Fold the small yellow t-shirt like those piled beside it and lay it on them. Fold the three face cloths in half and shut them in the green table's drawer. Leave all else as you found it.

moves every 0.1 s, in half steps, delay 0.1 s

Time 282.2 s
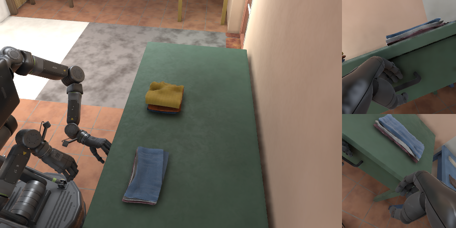C543 R402751428491600500599509488034t515522624i521572625m504571625r488572621l472573609e353728363 L430793477548575454419558510033t515477624i521429625m504429625r487429622l473427609e377736572

hold
L502498500r500499500
Lm500498500r500498500
Lm500497501
Lt500495500i500505500m500504500r500505500l500504500
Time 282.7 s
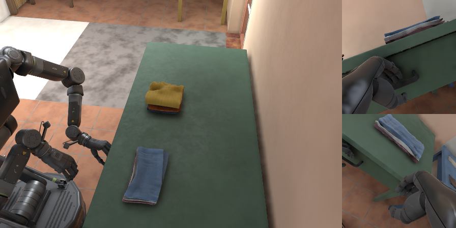C543 R402751428491600500599509488034t515522624i521572625m504571625r488572621l472573609e353728363 L430795476548575455419558509033t515477624i521429625m504431625r488430622l473427609e378737569

hold
Lt500495500i500505500m500505500r500505500l500505500
Lt500495500i500505500m500504500r500505500l500505500
Lt500496500i500505500m500504500r500505500l500505500
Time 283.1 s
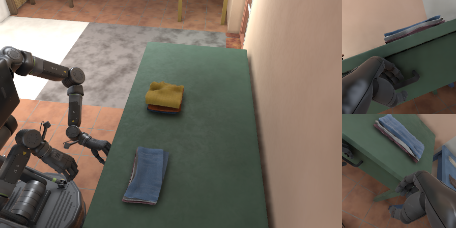C543 R402751428491600500599509488034t515522624i521572625m504571625r488572621l472573609e353728363 L431795476548575455419558510021t515472624i521435625m504436625r488435622l473432609e378737569

Lt500496500i500505500m500505500r500505500l500505500
Lt500496500i500505500m500505500r500505500l500506500
Lt500496500i500505500m500505500r500505500l500506500
Lt500495500i500505500m500505500r500505500l500506500
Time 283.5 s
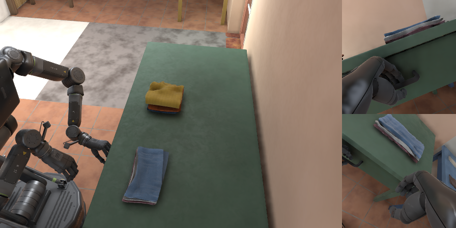C543 R402751428491600500599509488034t515522624i521572625m504571625r488572621l472573609e353727363 L431795476548575455419558510012t515467624i521440626m504441625r488441622l472439609e378737569

Lt500495500i500506500m500505500r500505500l500506500
Lt500495500i500506500m500505500r500505500l500506500
Lt500500499i500502500m500505500r500504500
Lt502483494i499510496m500503498r500504500l500504500
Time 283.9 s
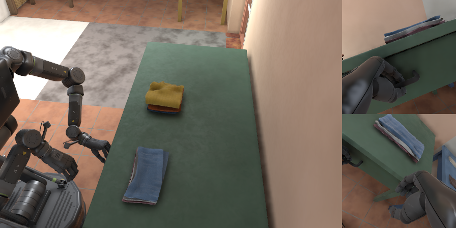C543 R402751428491600500599509488034t515522624i521572625m504571625r488572621l472573609e353727363 L431795476548575455419558510003t515464625i521445627m504447625r487447622l472446610e378737569

Lt504467484i498518491m500506496
Lt506456473i498525486m501509493
L500494500500500500500t506460475m501507496l501502499
Li502525487m500507497r500501500l502504498
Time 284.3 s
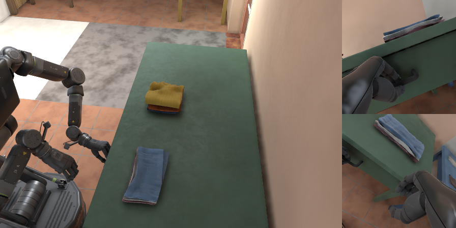C543 R402751428491600500599509488034t515522624i521572625m504571625r488572621l472573609e353728363 L431796476547576455418557510000t516458622i520446625m505452622r487450622l472448610e378737569

Lt505463477m500506497
Ll500502499
Ll499501500
hold
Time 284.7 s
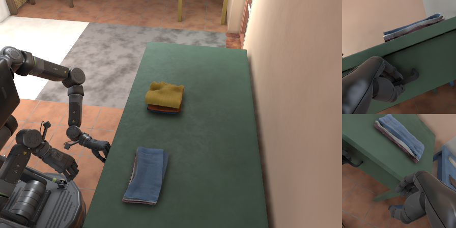C543 R402751428491600500599509488034t515522624i521572625m504571625r488572621l472573609e353728363 L431796476547576455418557510000t516458623i521447625m505454621r487451622l473450609e378737569

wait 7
L494488499
L490488500
L485488501t504463477l501503499
L481488502
L477488501t505462475i498524487l501502499
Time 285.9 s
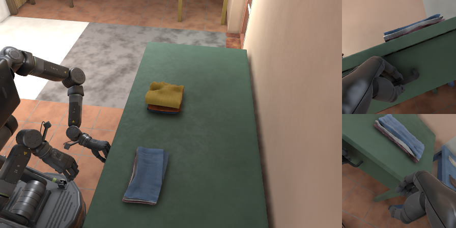C543 R402751428491600500599509488034t515522624i521572625m504571625r488572621l472573609e353727362 L431796477548575455419557510000t516458623i521446625m505454622r487451622l472449609e378737569

L473488502
L473488502
L473488502
L475488502
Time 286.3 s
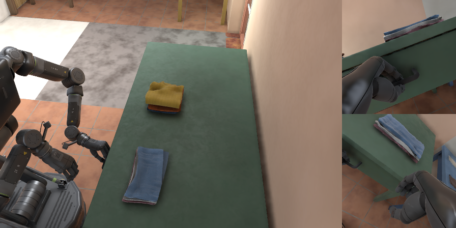C543 R402751428491600500599509488034t515522624i521572625m504571625r488572621l472573609e353727362 L428796477548575455419557510000t516457622i521446625m505453622r487451622l472449609e377738570

L475488502
L477488501
hold
L485488501
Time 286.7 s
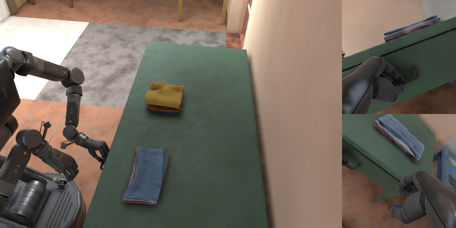C543 R402751428491600500599509488034t515522624i521572625m504571625r488572621l472573609e353727362 L426796477548575455419557510000t516457622i521446625m505453622r487451622l472449609e376738571

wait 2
L481488502
L470492503
L458494504499500498500
L450494504
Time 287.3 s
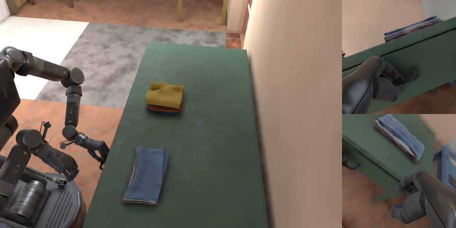C543 R402751428491600500599509488034t515522624i521572625m504571625r488572621l472573609e353727362 L425796477548575455419558510000t516457622i521446625m505453622r487451622l472449609e375739571

L447492506
L447492506
L447492506
L447494506
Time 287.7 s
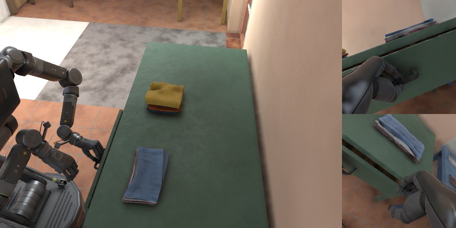C543 R402751428491600500599509488034t515522624i521572625m504571625r488572621l472573609e353728362 L418796478549574455419559509000t516457622i521446625m505453622r487451622l472448609e372740573

L445494505
L445494507
L445494507
L447494506
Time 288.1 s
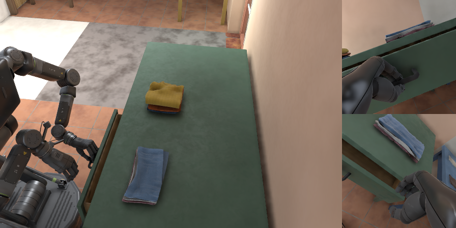C543 R402751428491600500599509488034t515522624i521572625m504571625r488572621l472573609e353728363 L410796479549574454420559509000t516457622i521446625m505453622r487451622l472448609e368742575

L447494506
L445494507
L445494507
L445494507
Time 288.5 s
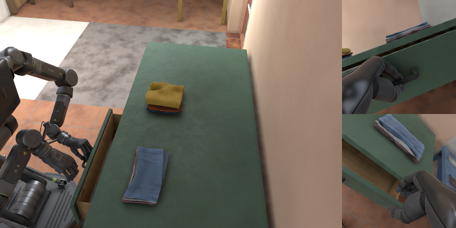C543 R402751428491600500599509488034t515522624i521572625m504571625r488572621l472573609e353728363 L402796480549574454420559509000t516457622i521445625m505453622r487451622l472448609e364743576

L445494507
L445494507
L453494505
L466494504
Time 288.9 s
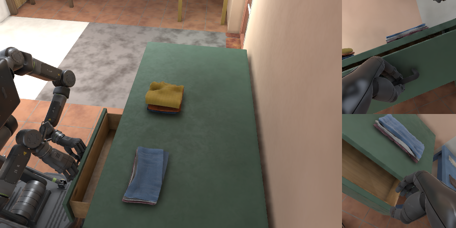C543 R402751428491600500599509488034t515522624i521572625m504571625r488572621l472573609e353728363 L394796481549574455420559509000t516457622i521446625m505453622r487451622l472448609e361745577

hold
hold
hold
L481494502
L477494503
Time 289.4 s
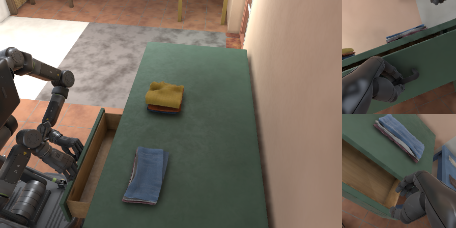C543 R402751428491600500599509488034t515522624i521572625m504571625r488572621l472573609e353728363 L393796481549574454420559509000t516457622i521446625m505453622r487451622l472448609e360745577

L472494504
L470494503
L470494503
L472494504
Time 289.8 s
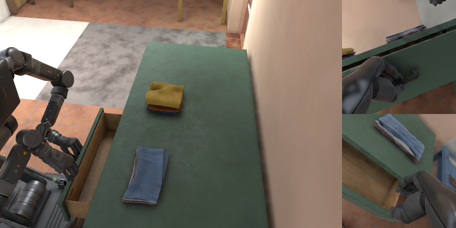C543 R402751428491600500599509488034t515522624i521572625m504571625r488572621l472573609e353728363 L391796481549574454420559509000t516457622i521446625m505453622r487451622l472448609e359745577

L472494504
L470494503
L470494505
L470492505
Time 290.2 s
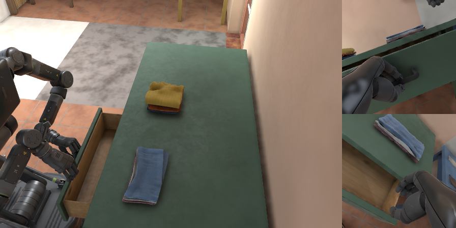C543 R402751428491600500599509488034t515522624i521572625m504571625r488572621l472573609e353728363 L389796482549574454420559509000t516457622i521445625m505453622r487451622l472448609e358746578

L472492504e497500503
L472494504
L472494504
L470492505
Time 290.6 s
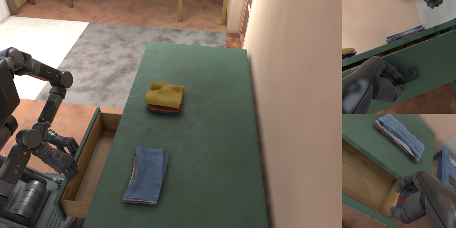C543 R402751428491600500599509488034t515522624i521572625m504571625r488572621l472573609e353728363 L387796482549574455420559509000t516457622i521445625m505453622r487451622l472448609e358746578

L470492505
L470492503
L472492504
L470492505
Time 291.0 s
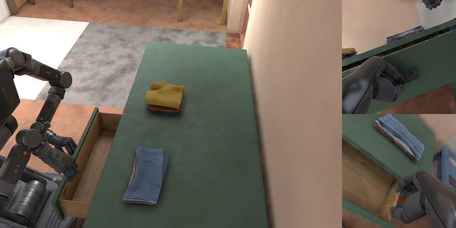C543 R402751428491600500599509488034t515522624i521572625m504571625r488572621l472573609e353728363 L384796482549574455420559509000t516457622i521445625m505453622r487451622l472448609e357747578

L470492505
L470492505
L472492504
L472492504
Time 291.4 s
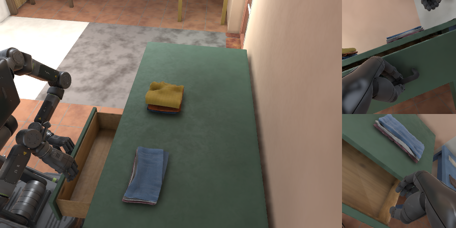C543 R402751428491600500599509488034t515522624i521572625m504571625r488572621l472573609e353728363 L381796483549574454420559509000t516457622i521445625m505453622r487451622l472448609e355747578

L470492505
L470492505
L470492505
L470492505
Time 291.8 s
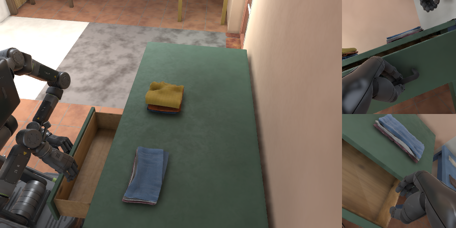C543 R402751428491600500599509488034t515522624i521572625m504571625r488572621l472573609e353728363 L379796483549574455420559509000t517457622i521445625m505453622r487451622l472448609e354748578

L470492505
L470492505
L470492503
L470492505e496500501
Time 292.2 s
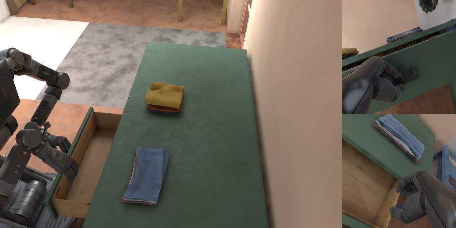C543 R402751428491600500599509488034t515522624i521572625m504571625r488572621l472573609e353728363 L376796483549574455420559509000t516457622i521445625m505453622r487451622l472448609e352748579

L472492504
hold
hold
hold
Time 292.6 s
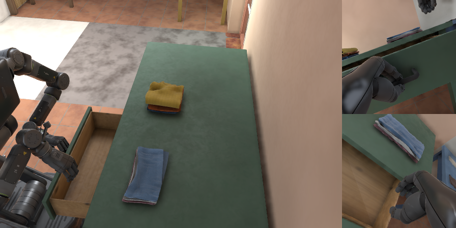C543 R402751428491600500599509488034t515522624i521572625m504571625r488572621l472573609e353727363 L375796483549574455420559509000t516457622i521446625m505453622r487451622l472448609e353748578

L481492503
L476492504
L472492505
L470492505
L470492505
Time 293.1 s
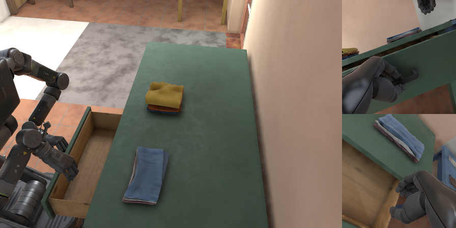C543 R402751428491600500599509488034t515522624i521572625m504571625r488572621l472573609e353728363 L373796484549574454420559509000t517457622i521445625m505453622r487451622l472448609e352748578

L472492504
L476492504
hold
hold
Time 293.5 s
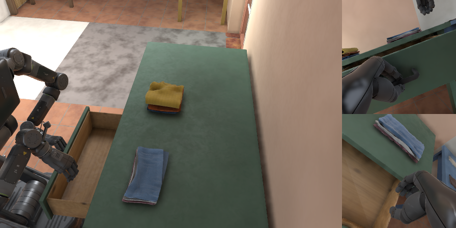C543 R402751428491600500599509488034t515522624i521572625m504571625r488572621l472573609e353727363 L371796484549574454420559509000t517457622i521445625m505453622r487451622l472448609e351749578

L498498500500500500500
hold
hold
hold
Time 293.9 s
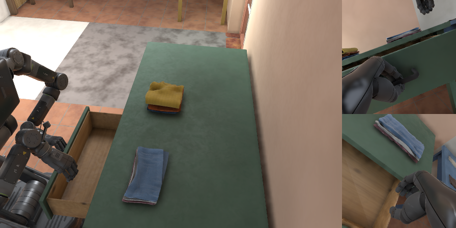C543 R402751428491600500599509488034t515522624i521572625m504571625r488572621l472573609e353727363 L372797484549574454420559510000t517456622i521446625m505454621r487451622l472449609e351749578

hold
L500498500500500500500
hold
hold
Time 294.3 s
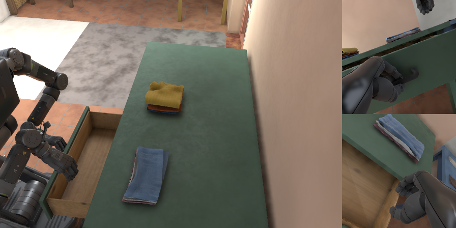C543 R402751428491600500599509488034t515522624i521572625m504571625r488572621l472573609e353727363 L372797484549574454420559510000t517455621i521447625m505454621r487451622l472449609e351749578

Lt505465477i498523488m499504498r500501500
Lt504469481i499521490
L493492502t501486493i500509497m500501500l500501500
L484488504500500502500t500502500i500498501m501498501r500499500l500499500
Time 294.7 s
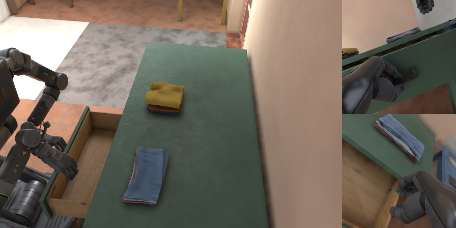C543 R402751428491600500599509488034t515522624i521572625m504571625r488572621l472573609e353728363 L372797484549574454420559510000t516455621i520446625m504455621r487452622l472449609e351749578

L483486504t500503499i501498500r500498500
L483488504t500503499i500498499m500497500r500497500l500498500
L485492502501500502500i500500499m500498499r500496500l500498500
L487494503t500501499i499499499m501498498r500495500l501498499
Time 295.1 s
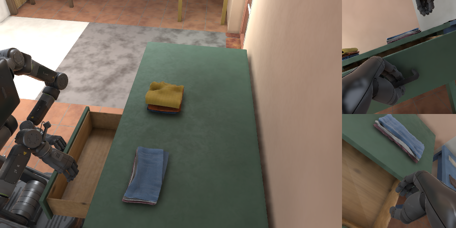C543 R402751428491600500599509488034t515522624i521572625m504571625r488572621l472573609e353727363 L371796484548574454419558510001t516461621i522441626m505449624r487450622l471446610e351748579

L489494501t499510502i499493499m501488500r500490500l500487499
L489494501t499519503i499488499m500486500r500485500l501482499
L491494502t499516503i500487499m500482500r500489499l502482499
L497498503501500502500t500508501i500494500m499484500r500490500l502491500
